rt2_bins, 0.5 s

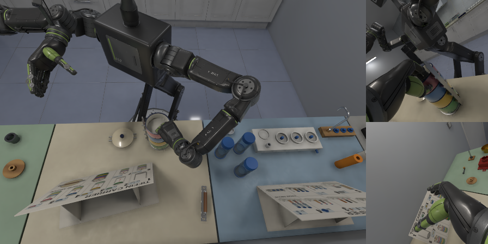R 410 23 1333, 44 87 -23, 85 -49 -18, 96, tips 15 -12 123, 21 106 124, 4 106 125, -13 107 122, -28 104 102. L 252 310 1029, -21 -40 -89, 42 79 -45, 3, tips 15 -35 124, 21 -57 125, 4 -49 125, -13 -49 122, -27 -59 109. Base. Camera 557 499 1764, -45 -18 -87, -48 87 7

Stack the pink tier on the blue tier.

0 128 128 128 128 128 128 0 128 128 128 128 128 128 128 128 128 128 128 128 128 128 128 128 128 128 128 128 128 229 130 140 130 128 120 129 128 124 129 127 123 128 128 123 129 128 128 128
